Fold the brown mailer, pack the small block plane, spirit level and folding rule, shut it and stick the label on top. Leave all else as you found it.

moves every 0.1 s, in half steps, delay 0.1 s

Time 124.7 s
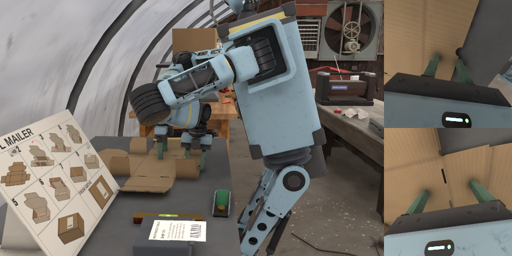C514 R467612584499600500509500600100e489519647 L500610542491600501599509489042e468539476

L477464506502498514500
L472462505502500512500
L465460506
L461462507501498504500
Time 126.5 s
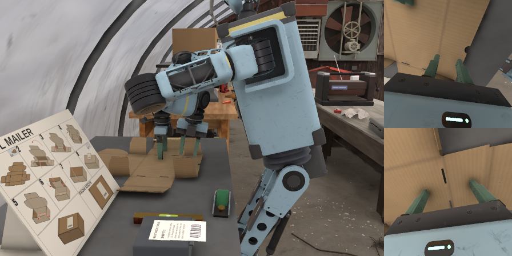C514 R467612584499600500509500600100e489519647 L494599544482598502598518490040e466534478

L547516544502502510500e501534585
L545520547500502512500
L529530536500500510500
L511536518501500508500
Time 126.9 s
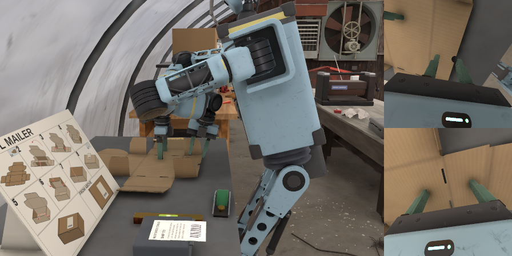C514 R467612584499600500509500600100e489519647 L504603553475597503596526489040e467542496

L499538506
L494534501501500504500
L484520501
L476506504
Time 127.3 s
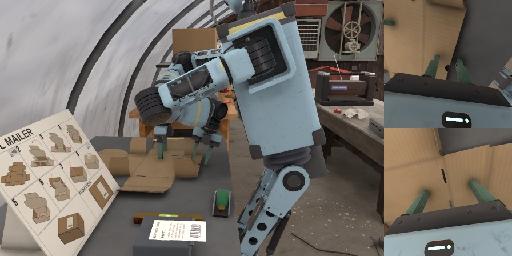C514 R467612584499600500509500600100e489519647 L504610554471596503595530489040e469545497

L470504503
L474504503
L478500502501500504500
L480496504501500508500
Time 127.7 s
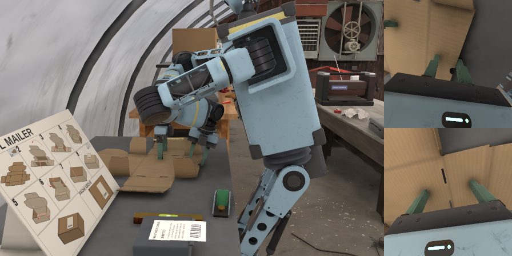C514 R467612584498600500509500600100e489519647 L501610555472596503595528489042e468543495

L480486504502500514500
L478476504504500520500
L474468503504500522500
L470464503502498522500e493478519
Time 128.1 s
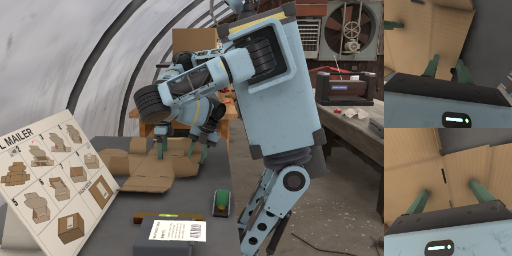C514 R467612584498600500509500600100e489519647 L500606555464593505592536489043e468542497

L464464504501498518500e490474514
L459468507e488472500
L456474506500500502500e487470482
L458478505501500494500e489468472
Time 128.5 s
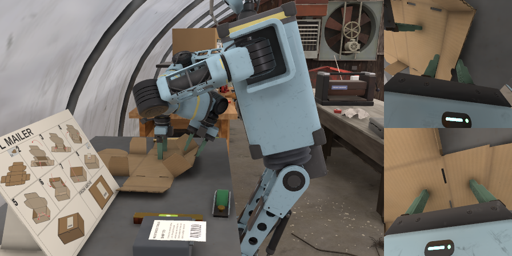C514 R467612584498600500509500600100e489519647 L495599556457590505589544489041e465536497

L472486503501500494500
hold
hold
hold
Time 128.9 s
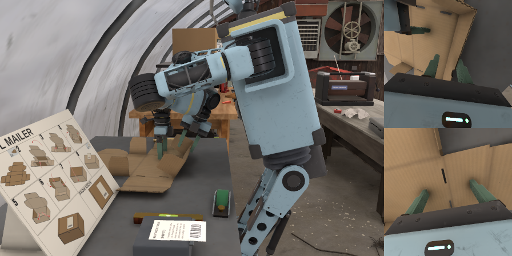C514 R467612584498600500509500600100e489519647 L491596556460591505591541489041e465534495

L480496502498500486500
L466492502495500474500
L456492504494498468500
L458494503496500468500
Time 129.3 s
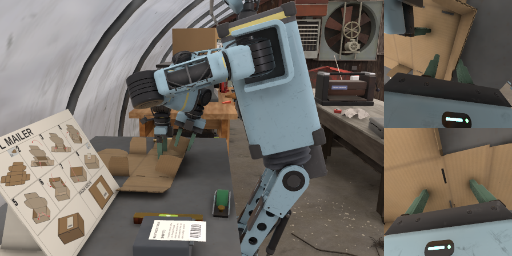C514 R467612584498600500509500600100e489519647 L485595557478598502597522489041e464530488

L464496504498500476500
L470498503499500484500
R507530503502498510500e499506494 L480498504
R507528503504498524500
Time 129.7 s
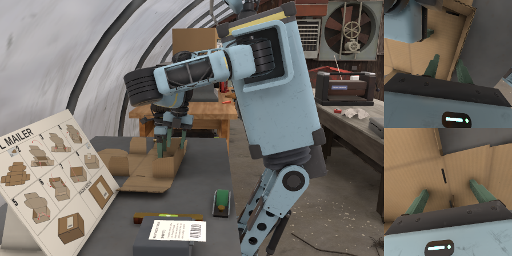C514 R467612584495600500509500600100e489518647 L481595557488599501599512488041e464528484

R505526503504498536500
R505524505505498542500
R505524503505498540500 L494498501500500500500
R503524504504498532500 L493494497
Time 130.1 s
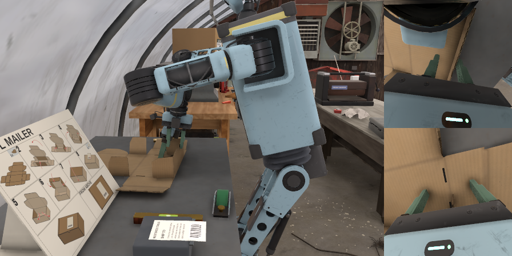C514 R467611584465593503509500600100e489519647 L481594557489599501599512488041e464528484

R503524504503498518500 L493478473499500494500
L490460443498496488509
R507526503501498504500 L481456426495480483500
L469462426492460477500
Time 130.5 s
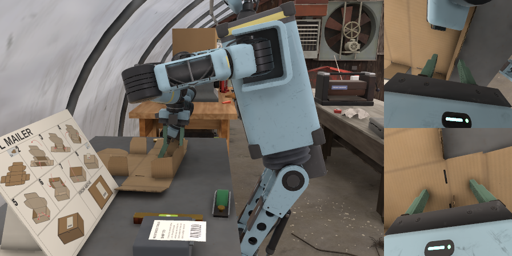C514 R467611584459591503509500600100e489520647 L479588547496600499600503495050e465524473

L453474441488442476500e511478447
L444486457485432474500e507486468
L439492466485428474500e507494481
L439494466484426477500e506498487
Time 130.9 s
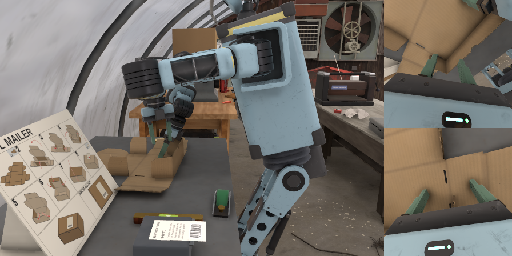C514 R467611584459591503509500600100e489520647 L467583536518598494589486543050e467521464

L433498467480428477500e500500498
L427506468477432474500e494504513
L422512471475440474500
L420516476473448476500
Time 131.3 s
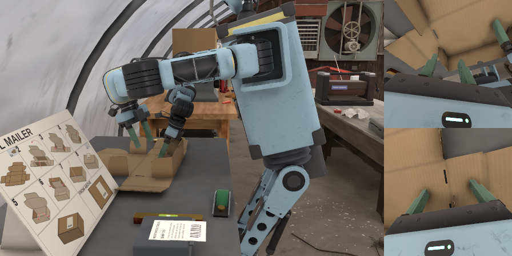C514 R467611584459591503509500600100e489520647 L452584529540591493552483584050e466521466

L427520480474456480500
L434520483476464482500
L443518486479470483500
L452516490481474487500
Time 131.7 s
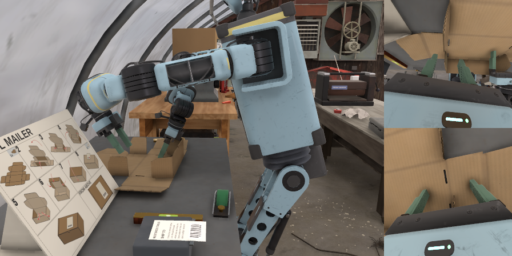C514 R467611584459591503508500600100e489520647 L437587525556582493523493597050e463525481

L458514491484478489500
L473510495491486494500
L489506498496496499500
hold
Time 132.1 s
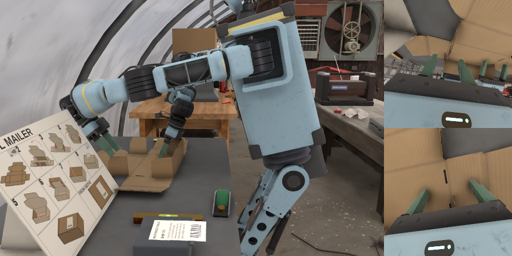C514 R467611584459591503508500600100e489520647 L431589524562578494511500599050e463527492

L500502500
hold
L496522503500502500500
L494546503
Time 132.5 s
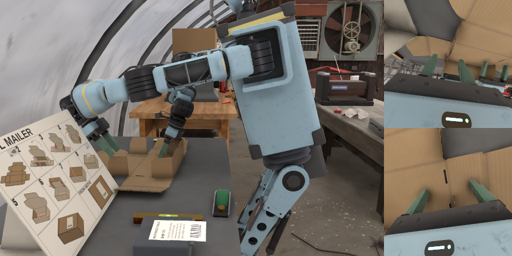C514 R467611584459591503508500600100e489520647 L431592524562578493512500599050e463528493

L495558505500502500500
L492554503500504500460
L496536509500502500460
L500514514500500500460
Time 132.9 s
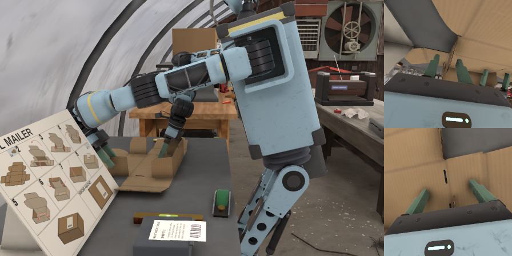C514 R467611584459591503508500600100e489520647 L430601525562578492513500599026e466535507

L500502512
L499502504498500502500
L496504499499500506500
L500504498502500510500
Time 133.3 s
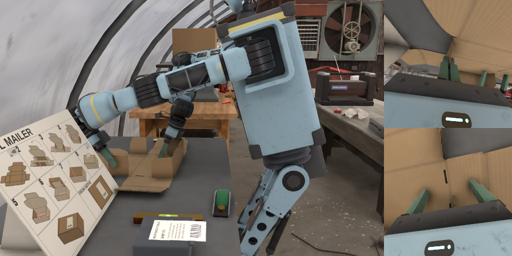C514 R467611584459591503508500600100e489520647 L430601527561579492513500599002e466534505

L502502498501500518500e487478403
L506498497502500524500
L508498497503500526500
L508496497503500526500
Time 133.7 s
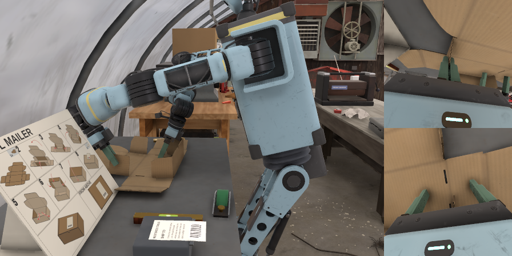C514 R467611584459591503508500600100e489520647 L432600526549587494513500599002e464529486

L511496496504500532500
L515496495505500540500
L519494495505500542500
L523496494506500546500e520472421
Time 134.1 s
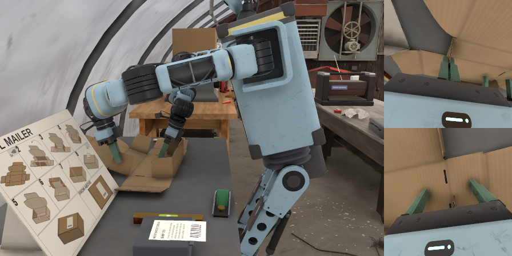C514 R467611584459591503508501600100e489520647 L435598526524597497513500599002e466524468

L527498493505500552500
L532500494506500556500
L533504494508502557500
L535508494508502555500
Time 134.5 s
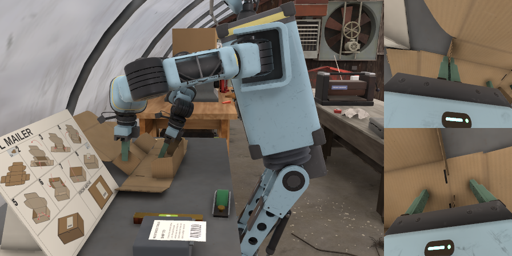C514 R467611584459591503508501600100e489520647 L440596525480598503513500599002e472520453

L535512494508500554500
L533518494507500552500
L533522494507500550500e522546488
L532524494506500548500e520554496
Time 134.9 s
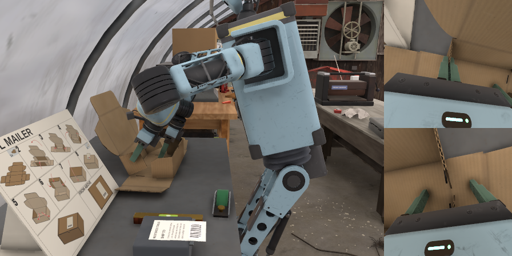C514 R467611584459591503508501600100e489520647 L447597524439579508513500599002e478528447

L528528495506500546500e521562502
L522526498506500532500e515550505
L514522500502500510500
L508520499500500498500
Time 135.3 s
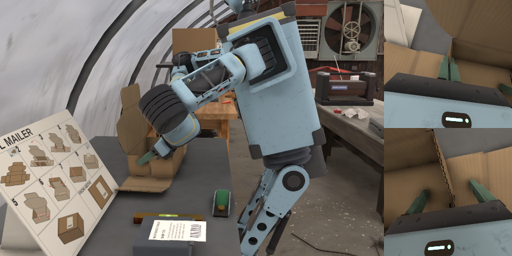C514 R467611584459591503508500600100e489520647 L451599524419558510513500599002e481538448

L506518499
hold
hold
R497510505504506522480e498520486
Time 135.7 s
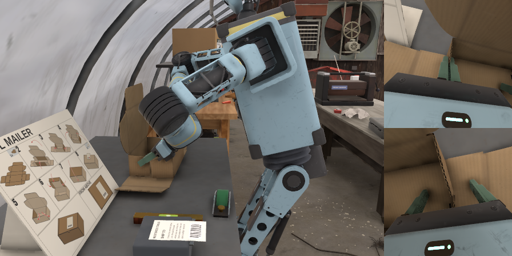C514 R467611584459591503508500600100e489520647 L452599524419558510513500599002e481539448

R489498506504512536460e496526480
R492500501501510530460
R498508498501504516460 L504514499501502492500
R502512500501502508460
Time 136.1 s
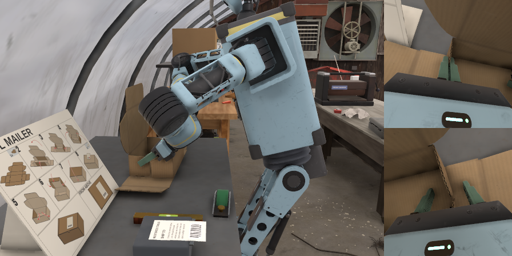C514 R465608584446584506513501599056e489522646 L452599524419558510513500599002e481539448

R504514499503502506460
R504514499503502506460
R504514499501502506500
hold
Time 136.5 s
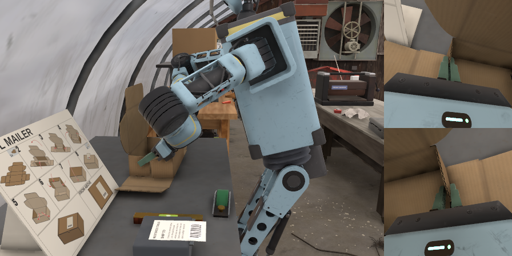C514 R465608584446584507513500599003e488522645 L452599524419558511513500599002e481539448

hold
hold
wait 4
L504514499499500494528
hold
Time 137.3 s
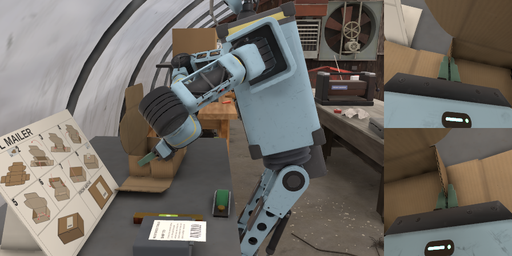C514 R465608584446584507514500599002e489522645 L452600523420559510513500599008e481539448

hold
L498504500
L498500500501500496500
L498490498499500482500
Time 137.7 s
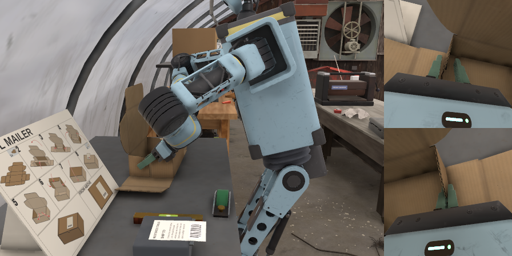C514 R465608584446584507514500599002e489522645 L452601524422561511513500599030e481539448

L500474498494500465500
L504464499492500453500e493452485
L504460499492500446520e499464484
L508458486498502443500e511462470
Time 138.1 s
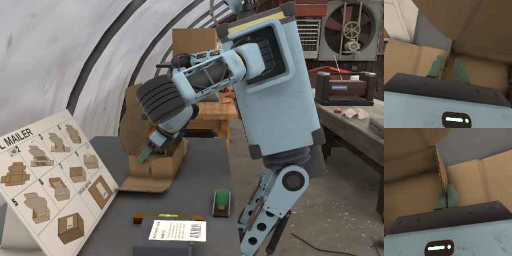C514 R465608584446584507514500599002e489522645 L452593523445583507513501599038e480530445

L514460465506504442500
L515468438519504448500
L517484416533504459500
L514498406541506468500
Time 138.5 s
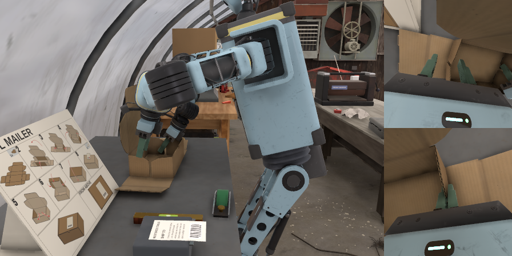C514 R465608584446584507514500599002e489522645 L456586511480596521514481597050e493520428

L507508411544506474500
L500514421545506478500
L497518427543506480500
L496520432543508480500
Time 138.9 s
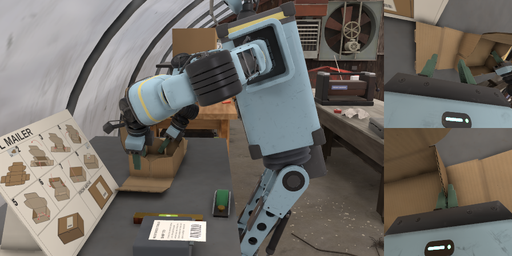C514 R465608584446584507513501599002e489522645 L456589493498585552512448585050e512516417

L495522438542508482500e517518495
L495536450536506487500
L500554464528504489500
L499558484515502493500
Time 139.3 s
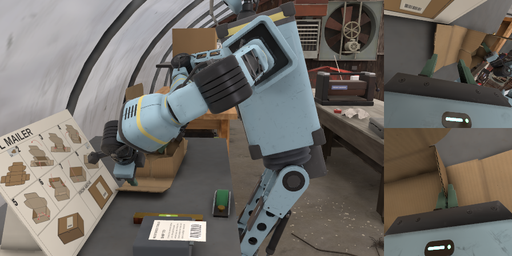C514 R465608584446584507513501599002e489522645 L455597481509568573509426567050e513521417

L503554506506502497500
L505532530
L506508544500500500475
L505490538
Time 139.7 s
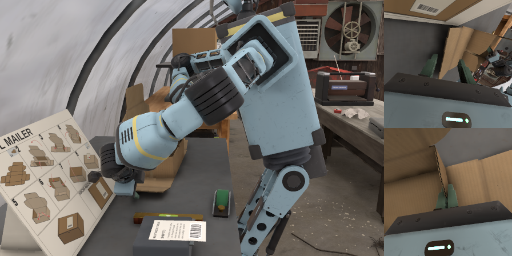C514 R465608584446584507513501599002e489522645 L456604486510565575509424565042e510526419

L502484524498500500460
L502488512498500500472
hold
hold
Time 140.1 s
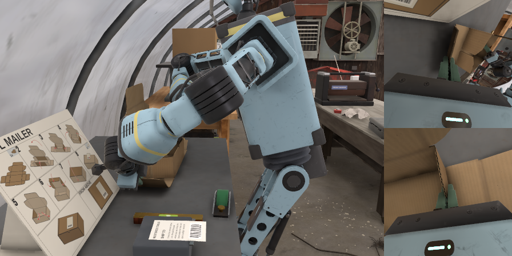C514 R465608584446584507513501599002e489522645 L457601490510566574509425565002e510525419

hold
hold
L498502500500500500500
hold
L498486502496500501500
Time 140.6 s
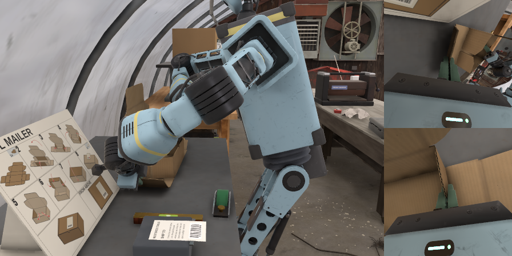C514 R465608584446584507513501599002e489522645 L457601490510566575509425565002e510525419

L499462508490500502500
L502438522482500503500
L503422540474500505500
L507420564469500506500
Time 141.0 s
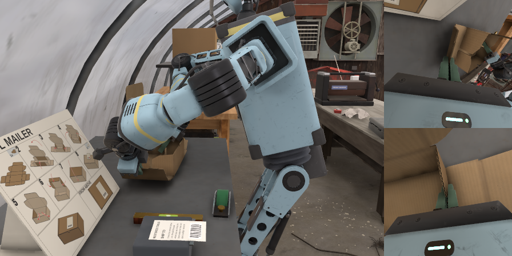C514 R465608584444583505513503599003e489522647 L457590493509577563510437577002e511519418

L511428585467502506500
L511446596464502504500
L511464598460502505514e403510562
L509478574470502505500
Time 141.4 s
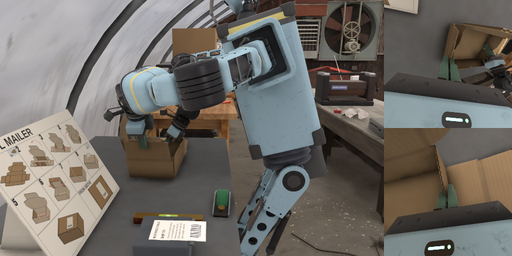C514 R465608584445583507513500599002e489522645 L460577512505593538512462592003e497520426

L504492536488502502500
hold
L500502500500502500524
L496496491510500498500
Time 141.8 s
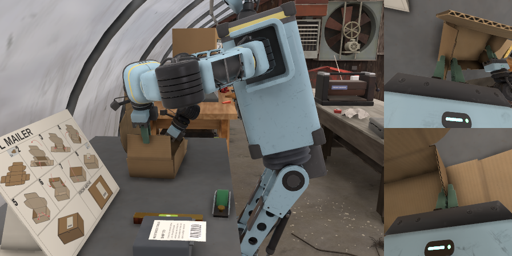C514 R465608584445583507513501599002e489522645 L460576516504595532513468594030e492520430

L495492472526500495500
L492496443536500496500
L487504415540500495500
L485518403542500495500
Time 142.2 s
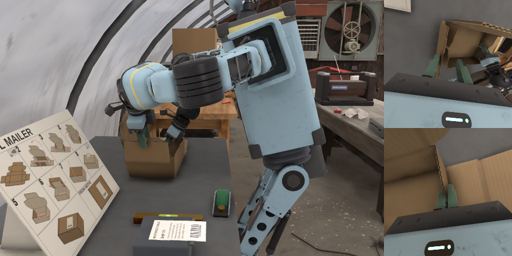C514 R465608584445583507513501599002e489522645 L459575504507584553511446583040e507517420

L485536403542500495500
L486554411538500495500
L488566423534500496504
L493570450526500495500
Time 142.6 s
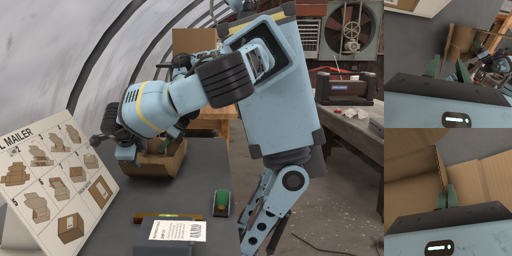C514 R465608584445583507513501599002e489522645 L456586484510565575509424564041e515518416

L497570482518500497511
L503554526510502500500
L508528570502502500505e478518512
L511508594500500500500e478510512
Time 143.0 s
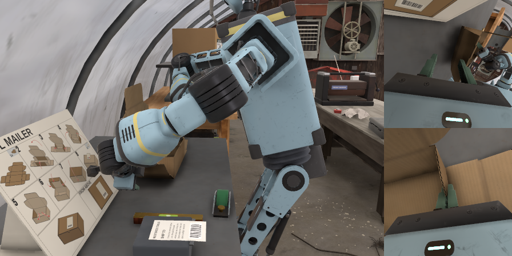C514 R465608584445583507513501599002e489522645 L457597489511558581508418557057e510525419

L511498598
L512490591498500500500
L511482585496500501500
L510478579488500502500
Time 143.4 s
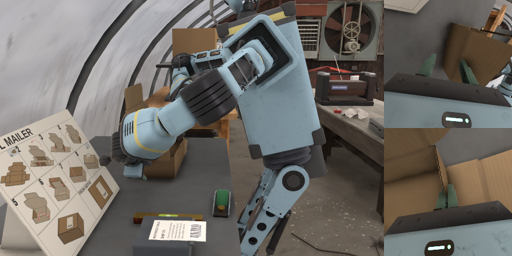C514 R465608584445583507513501599002e489522645 L459595509511559580508419558057e506527422

L509476574478500502503
L505480562471498507500e459478520
L501490549468492512500e457472520
L500496545466490516500
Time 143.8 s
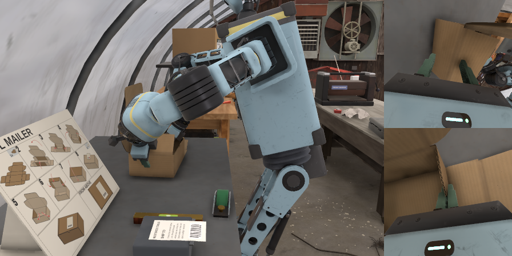C514 R465608584445583506513501599002e489522646 L461591522505574567510433574059e498523426

L494506536465488520500
L488516523464488525500
L486522511464488529500
L483532505461486533497
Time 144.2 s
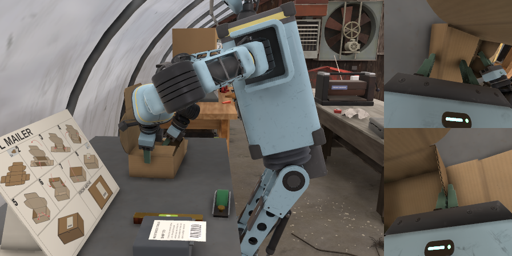C514 R465608584445583507514500599002e489522645 L460593528485588545514457589060e489523432

L478544504458486540500
L478546502456490538491
L485544495454494528478
L488540490454498516500e458526572
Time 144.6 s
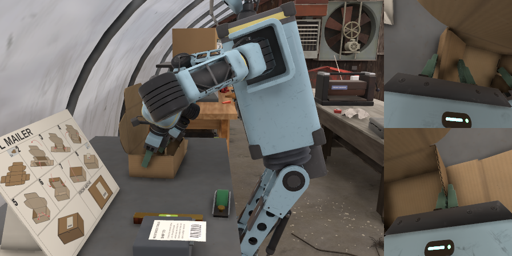C514 R465608584445583507514500599002e489522645 L456602527457590509513497599036e480531446

L493530485457502508490e463514566
L492518479470500503465e480504534
L497514482486500500500
L497514482496500499500
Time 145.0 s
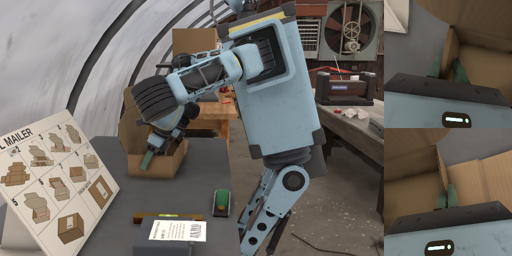C514 R465608584445583508514500599002e489522645 L455603525455589498514509598028e475532453

L497514482502498498490
L498514486503496495490
L498516490505496495491
L497512492504498497500
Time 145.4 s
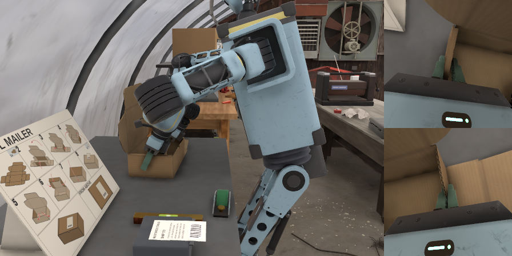C514 R465608584445583508514500599002e489522645 L455604524456590507514499599012e479532447

hold
hold
hold
hold
